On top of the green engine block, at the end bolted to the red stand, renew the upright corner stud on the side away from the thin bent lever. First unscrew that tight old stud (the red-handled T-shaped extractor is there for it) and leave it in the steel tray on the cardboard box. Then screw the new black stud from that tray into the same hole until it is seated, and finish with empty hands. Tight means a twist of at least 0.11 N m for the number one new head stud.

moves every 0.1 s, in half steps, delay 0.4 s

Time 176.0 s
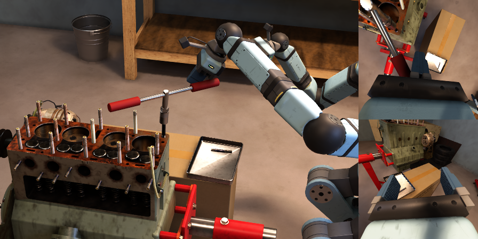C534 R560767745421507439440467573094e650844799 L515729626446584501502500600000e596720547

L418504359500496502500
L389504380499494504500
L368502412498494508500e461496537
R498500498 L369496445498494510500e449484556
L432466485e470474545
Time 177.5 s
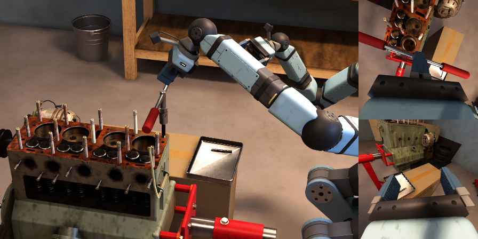C534 R560766744421507439441466573094e650844799 L487715619442582501501500600000e587715563

L508558520
L551538501500500498500
L591514495501500496500
L620502477501502494500e545488414
L628502450500502492500
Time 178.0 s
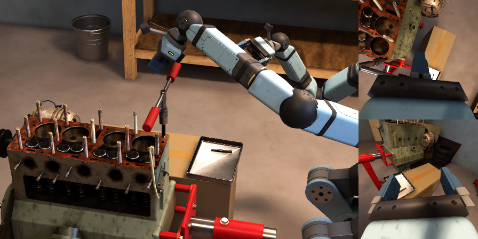C534 R560766745421507439440467573094e650844799 L481727642442582500501500600000e579718578

R502498498 L623504414500500492500
L607504386499498494500
L571504362499498494500
L535504348e568542402
L493504343500500498500e557538424
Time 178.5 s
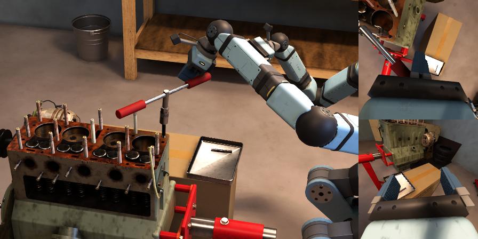C534 R560767745421507439440467573094e650844799 L510729632446584501502500600000e592718554

L456502345
L419504355500496502500
R499498496 L388504375499494504500
L366502411498492508500
L362504445498494510500e444488557
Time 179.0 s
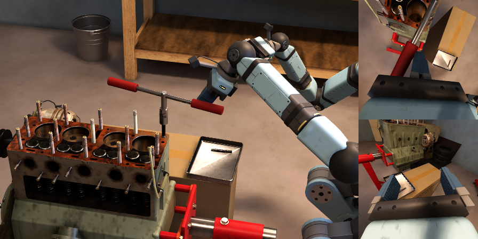C534 R560767745421507439440467573094e650844800 L514730598447585503504499600000e606728532

L404510481e462488545
L456512495
R498500498
L487510503500500502500
R496504501 L487510503
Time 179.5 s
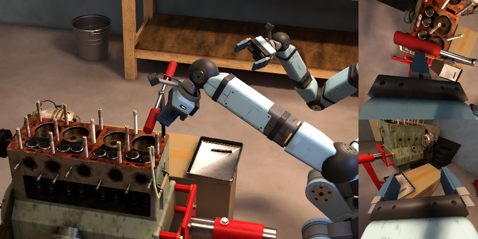C534 R560766745421507439441467573094e650844799 L487729579443582502502500600000e598728540

L491502504
L508470518
L528438539
L531430583
L520450617
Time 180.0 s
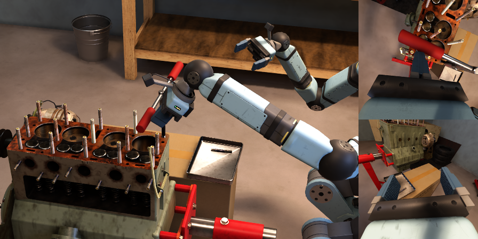C534 R560766744421507439441466573094e650844800 L486729579442582501502500600000e597728540

L494476638e463460574
L477492642e456464589
L466498646e451474604
L458508644e449482614
L458526628
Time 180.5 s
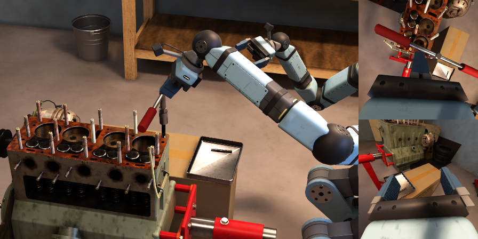C534 R560766744421507439440467573094e650844799 L490716603442582501502500600000e593718551

L466542601
L483554558
L506558520
L551540501500500498500
R500500498 L593514498501500496500
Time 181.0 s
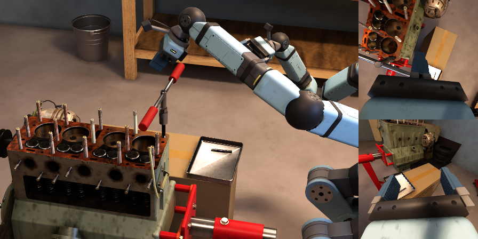C534 R560766745421507439441467573094e650843799 L481720639443582501502500600000e580715579

L619500479501500496500
L628502450500500492500e557496400
L621504414500500490500e567506388
L609504387e573520383
L575504363499500496500
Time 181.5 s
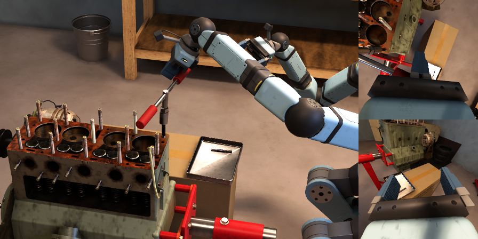C534 R560766745421507439440467573094e650843799 L497729641444583501502500600000e585717566

L538504346
R500498498 L496504341
L458504344500498500500e538538447
L419504353e513522478
L387504371499494504500e486510507
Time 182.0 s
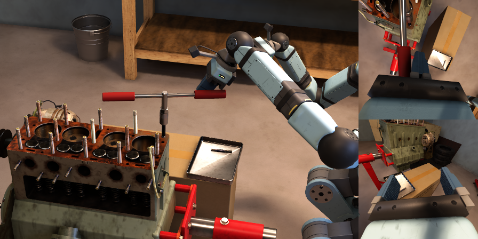C534 R560767745421507439440467573094e650844800 L518730612447585501502500600000e602723537

L365502405500492508500e459498536
L367494436500492510500
L429458478498494510500
L498420526
R504498501 L524406577
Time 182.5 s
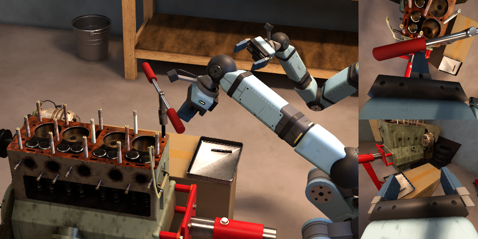C534 R560766745421507439441467573094e650844800 L496731583446584503504499600000e602729535

L516432624
L492478640e466460572
R498502500 L476496640e458464587
R502498502 L467496644
L458504646
